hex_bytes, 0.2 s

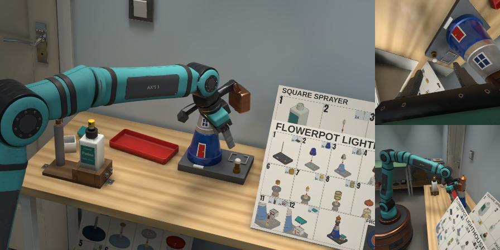R 155 914 1573, 38 90 21, -45 -2 89, 72. Camera 1069, 3 49 87, 100 -5 0

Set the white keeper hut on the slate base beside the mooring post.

8C089B5F586C8AF8D6588
